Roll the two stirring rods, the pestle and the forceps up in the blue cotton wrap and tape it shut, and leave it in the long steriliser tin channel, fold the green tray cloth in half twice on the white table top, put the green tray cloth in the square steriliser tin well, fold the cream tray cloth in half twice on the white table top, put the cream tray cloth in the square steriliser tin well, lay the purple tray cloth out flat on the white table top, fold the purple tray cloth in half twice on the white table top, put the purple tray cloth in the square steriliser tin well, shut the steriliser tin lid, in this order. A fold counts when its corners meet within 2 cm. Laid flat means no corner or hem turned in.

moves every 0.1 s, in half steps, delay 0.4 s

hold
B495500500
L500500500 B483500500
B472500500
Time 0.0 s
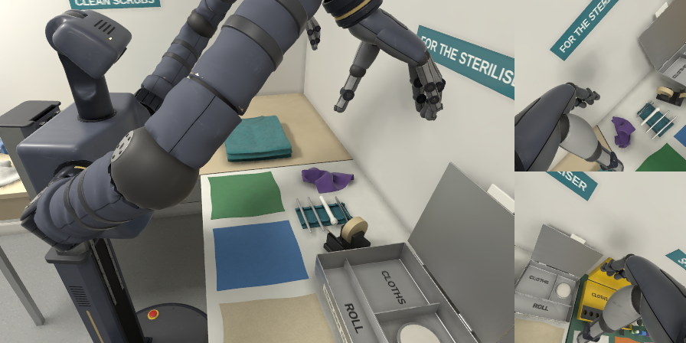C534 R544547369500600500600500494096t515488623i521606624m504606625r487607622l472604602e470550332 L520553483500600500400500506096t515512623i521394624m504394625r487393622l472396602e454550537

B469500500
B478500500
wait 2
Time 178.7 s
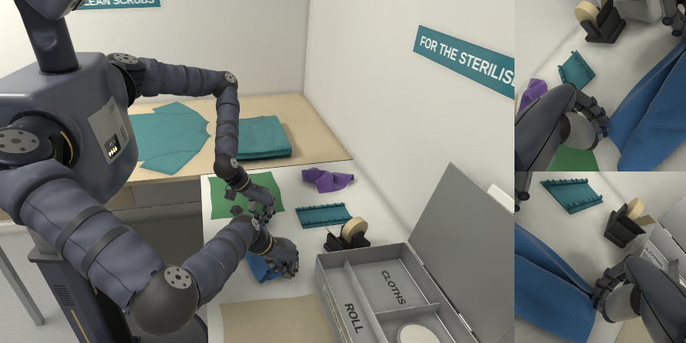C534 R512682408500600500592500539000t515541622i521554625m504555624r487551622l473554609e465603327 L500682457500600500400500500000t515459623i521446625m504447625r487450622l473448609e469596528

R508500497500506498500 L520500502500506500500
R508500497500506500500e507494505 L518500502500506500500
Re507494505
hold
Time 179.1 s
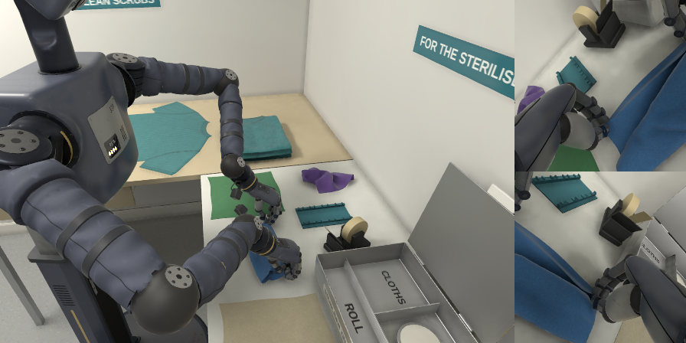C534 R514682407500600500594500534000t515541622i521554625m504555624r487551622l473554609e465603328 L505682457500600500400500505000t515459623i521446625m504447625r487450622l473448609e470594528

hold
hold
hold
hold
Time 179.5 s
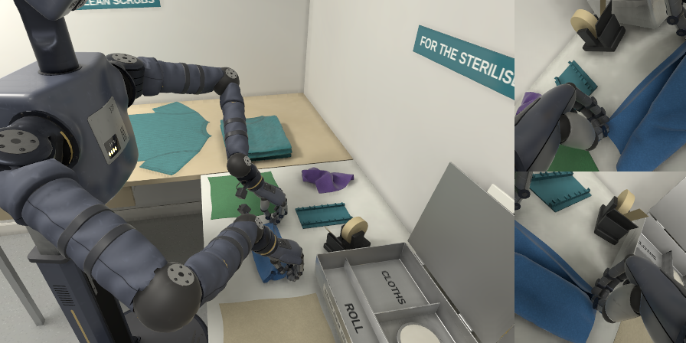C534 R515682407500600500595500530000t515541622i521554625m504555624r487551622l473554609e466603329 L509683457500600500400500509000t515459623i521446625m504447625r487450622l473448609e470593528

hold
hold
hold
hold
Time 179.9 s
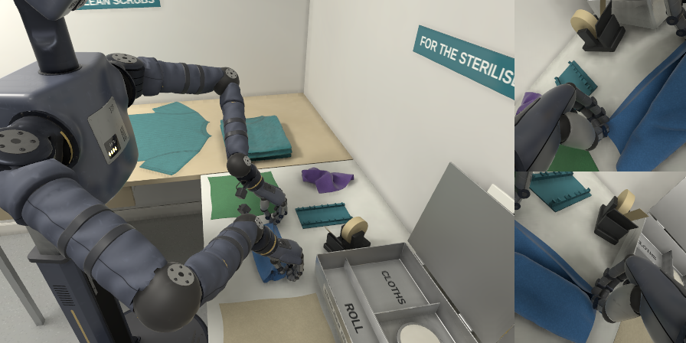C534 R515682407500600500595500531000t515541622i521554625m504555624r487551622l473554609e466603329 L509682457500600500400500509000t515459623i521446625m504447625r487450622l473448609e470593528

hold
hold
hold
hold
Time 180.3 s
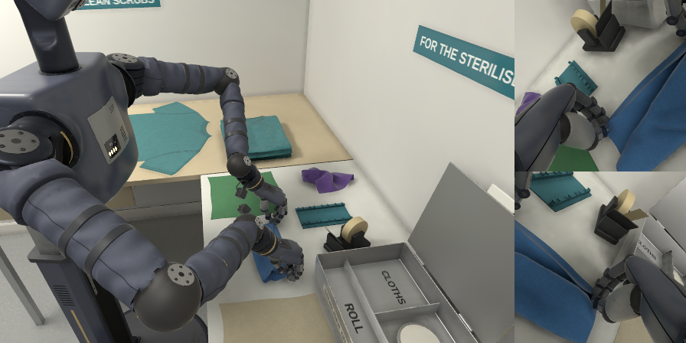C534 R515683407500600500595500531000t515541622i521554625m504555624r487551622l473554609e466603329 L509683457500600500400500509000t515459623i521446625m504447625r487450622l473448609e470594528

hold
hold
hold
hold
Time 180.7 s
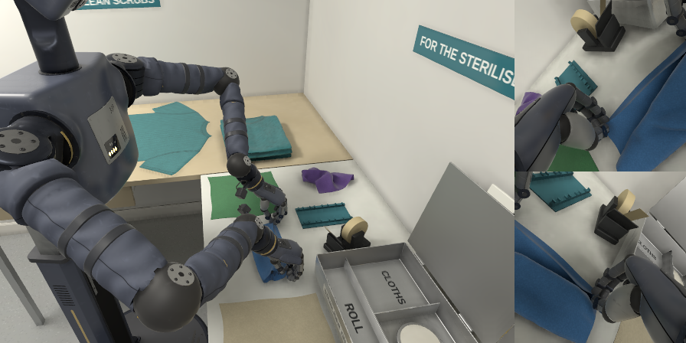C534 R515683407500600500595500531000t515541622i521554625m504555624r487551622l473554609e466603329 L509683457500600500400500509000t515459623i521446625m504447625r487450622l473448609e470594528

hold
hold
hold
hold
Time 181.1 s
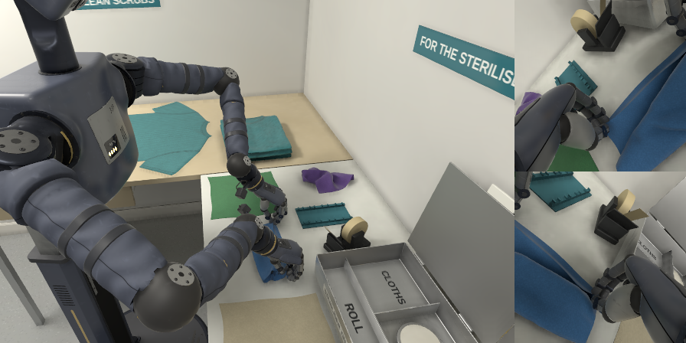C534 R515683407500600500595500531000t515541622i521554625m504555624r487551622l473554609e466603329 L509683457500600500400500509000t515459623i521446625m504447625r487450622l473448609e470594528

hold
R496494500500500498500 L496494498500500498500
R492486499502500496500 L492488499500498496500
R490484499501500494500 L490484499499498494500
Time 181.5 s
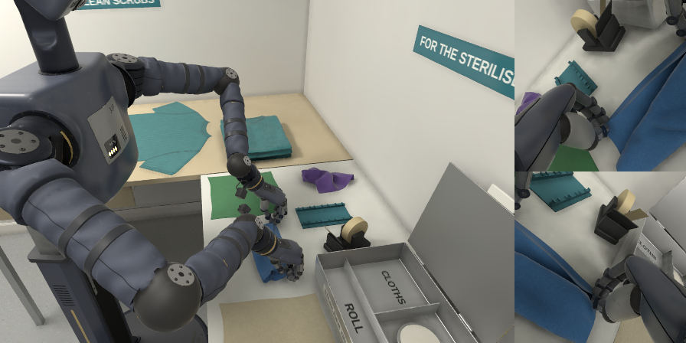C534 R515683407500600500595500531000t515541622i521554625m504555624r487551622l473554609e466603329 L509683457500600500400500509000t515459623i521446625m504447625r487450622l473448609e470594528

R490486497501500494500 L490484497499498494500t501496499
R490486497502500496500 L488486497499498494500
R490486497502500496500 L488488499499498494500
R490486499503500494500 L488488499499496494500
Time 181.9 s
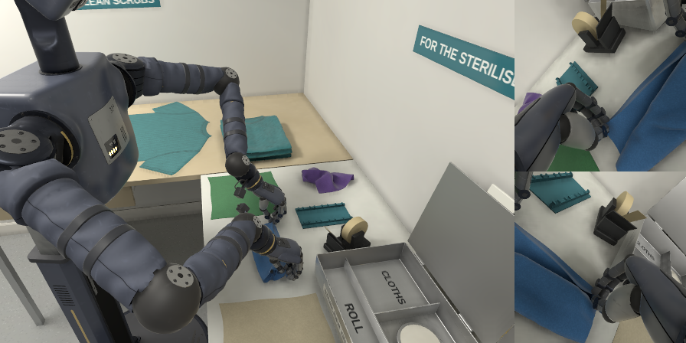C534 R515681407502600501595498530000t515541622i521554625m504555624r487551622l473554609e465603328 L508681457501600500400501508000t515459623i521446625m504447625r487450622l473448609e470594529

R488486497503498494500 L486488497499498494500i499504499
R485488495502498496500 L483488496500498496500e502498498
R484488498502500496500 L483488496500496496500l500501500
R484490498502500496500 L484490498499498494500
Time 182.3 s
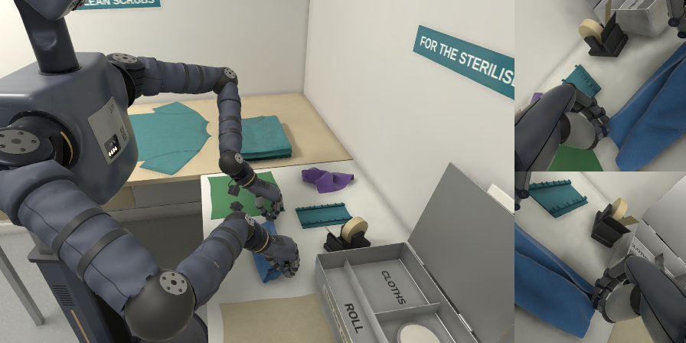C534 R512678407506600502595494530000t515541622i521554625m504555624r487551622l473554609e463603325 L506678457506600500400506507000t515459623i521446625m504447625r487450622l473448609e469594530

R484492498502498496500 L482492498500498496500t501495499
R484492498502498496500 L482492498502496496500
R483492496502498496500 L481492496502498496500m500501500r500501500
R483492496502498496500 L481494496500498496500i500505499
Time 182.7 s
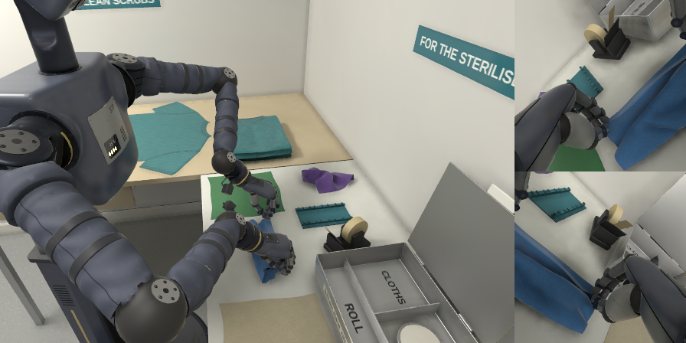C534 R509675406510599504594489531000t515541622i521554625m504555624r487551622l473554609e461603322 L503675456510599499401510504000t515459623i521446625m504447625r487450622l473448609e468594530

R483492496502498496500 L481494496500498496500l500501500
R484492498500498496500 L484494498500498496500t501495498r500501500
R484492498500498496500e495496492 L484494498500498496500t501494498m500501499
Re499494494 L490496499i499505498
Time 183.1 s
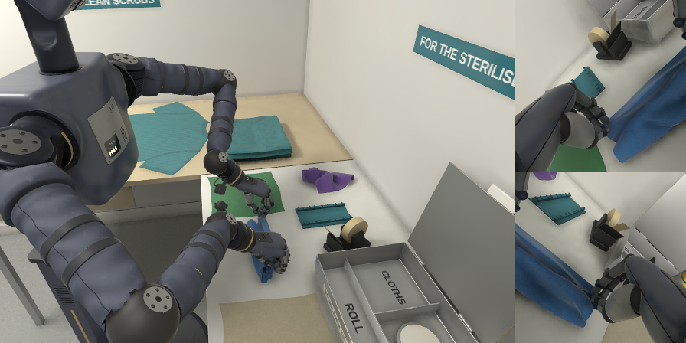C534 R506673405513599505594486532000t515541622i521554625m504555624r487551622l473554609e459604320 L499673455514599500401514502000t515459623i521446625m504447625r487450622l473449609e468596530

L496498498m500501500
hold
hold
hold
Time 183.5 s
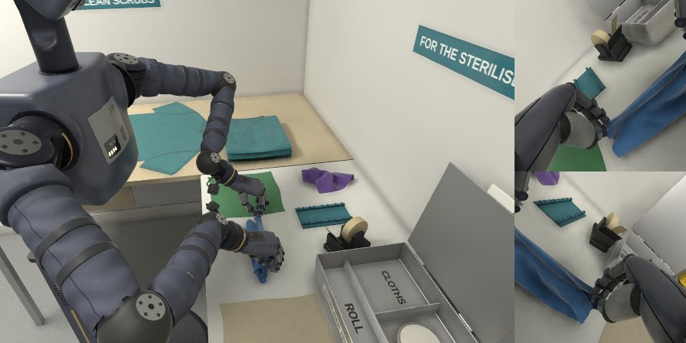C534 R503672405516599505593483533000t515541622i521554625m504555624r487551622l473554609e457604318 L495672455517599500401517501000t515459623i521447626m504448625r487452622l472450609e467598530

hold
hold
hold
hold
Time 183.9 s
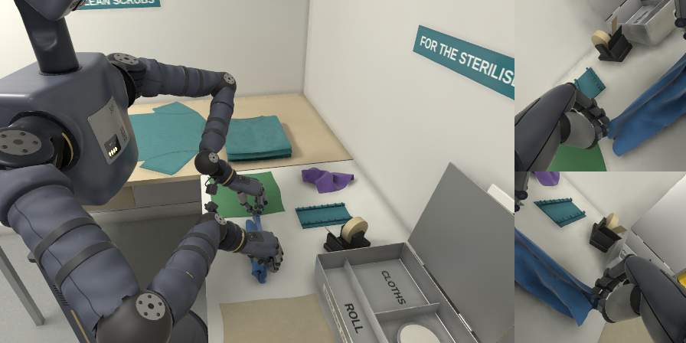C534 R502672405516598506593483533000t515541622i521554625m504555624r487551622l473554609e457604317 L495672455517599500401517501000t515459623i521446625m504448625r487452622l472450609e467598530

hold
hold
hold
hold
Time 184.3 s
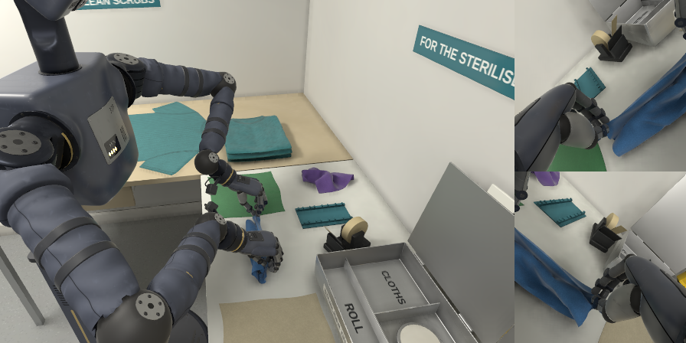C534 R502671405516598505593483533000t515541622i521554625m504555624r487551622l473554609e457604317 L495672455517599500401517501000t515459623i521446625m504448625r487452622l472450609e467598530

hold
hold
hold
hold
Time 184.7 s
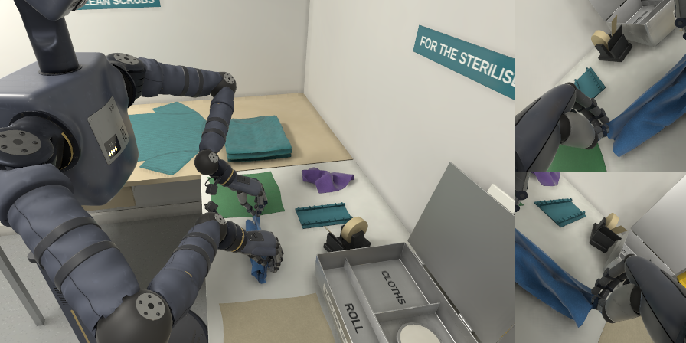C534 R502671405516598505593483533000t515541622i521554625m504555624r487551622l473554609e457604317 L495672455517599500401517501000t515459623i521446625m504448625r487452622l472450609e467598530

hold
hold
hold
hold
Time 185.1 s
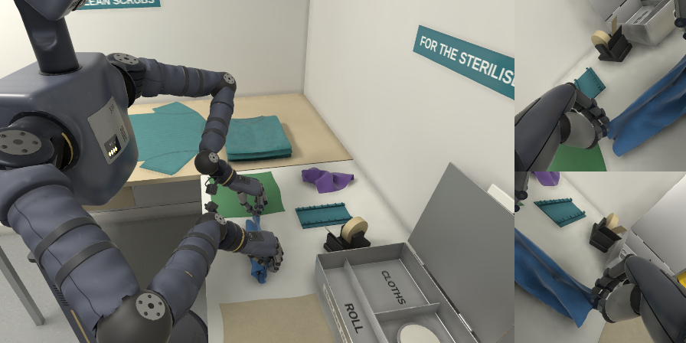C534 R502671405516598505593483533000t515541622i521554625m504555624r487551622l473554609e457604317 L495672455517599500401517501000t515459623i521446625m504448625r487452622l472450609e467598530

hold
hold
hold
hold
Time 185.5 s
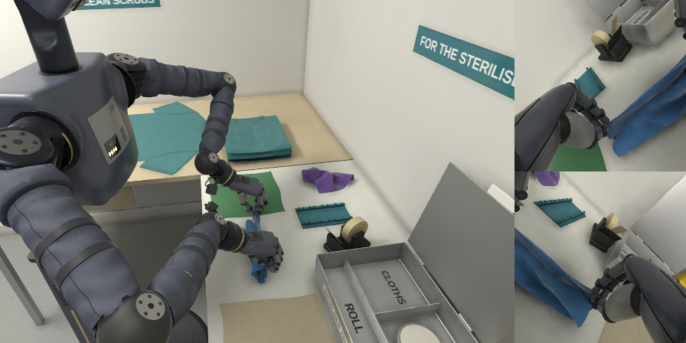C534 R502671405516598505593483533000t515541622i521554625m504555624r487551622l473554609e457604317 L495672455517599500401517501000t515459623i521446625m504448625r487452622l472450609e467598530

hold
hold
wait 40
R498500500
R494500499502500498500 L494500499500500498500
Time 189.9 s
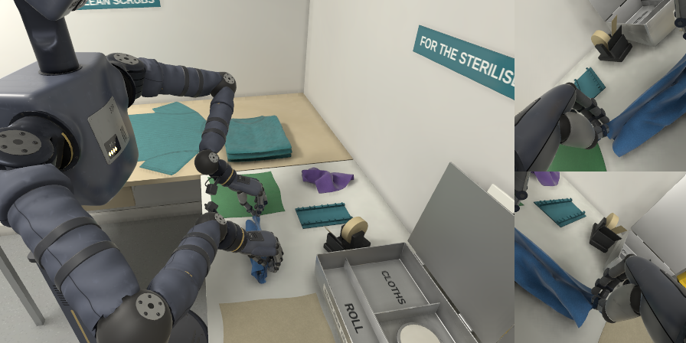C534 R502671405516598505593483533000t515541622i521554625m504555624r487551622l473554609e457604317 L495672455517599500401517501000t515459623i521446625m504448625r487452622l472450609e467598530

R488500497504500496500 L488502497499500494500
R486500497504500496500 L484502498501500494500e503508492
R486500497501500494500 L484500498501498494500
R486502497501500494500 L486502497499498494500
R484504498502500496500 L486504497499500494500
R486504497502500496500 L486504497499502494500
